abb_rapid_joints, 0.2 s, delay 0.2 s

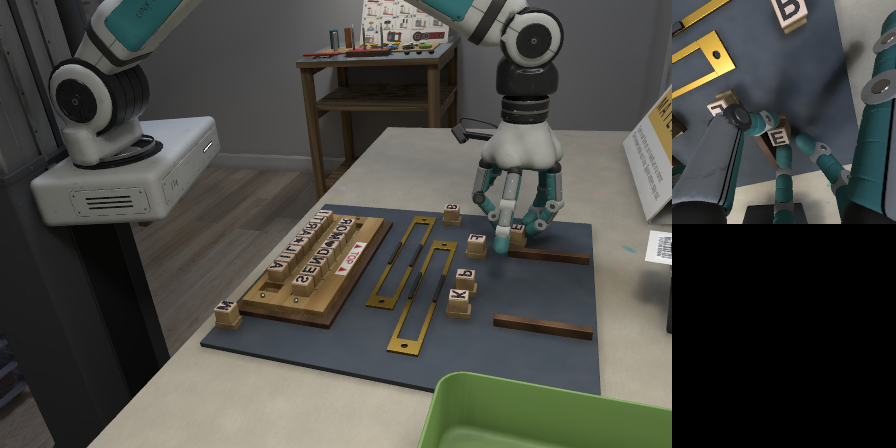R joints 9 45 76 -4 59 -3, 690 -118 40, -3 -6 -100, 100 -6 -2, 28, tips 0 -22 147, 113 -37 129, 13 17 146, -13 18 147, -112 -36 129. Torso joints 534. Base. Camera 523 -822 408, -12 89 -45, 99 8 -10
MoveAbsJ [9.1,45.4,76.2,-4.4,59.4,-3.2], vmax, fine, tool0;
g_MoveTo 27.7;
Set_thumb [0.0,-21.8,146.7];
Set_index [112.8,-36.8,129.2];
Set_middle [12.6,17.4,146.3];
Set_ring [-12.9,18.2,147.1];
Set_little [-112.2,-36.4,129.1];
Set_torso [534.1];
Set_base [0.0,0.0,0.0];

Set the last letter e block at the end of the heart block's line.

MoveAbsJ [9.1,45.7,76.4,-4.5,58.8,-3.2], vmax, fine, tool0;
g_MoveTo 20.3;
Set_thumb [0.0,-17.7,145.8];
Set_index [111.8,-36.8,130.2];
Set_middle [11.5,15.4,146.6];
Set_ring [-10.7,15.0,147.1];
Set_little [-111.5,-36.7,129.3];
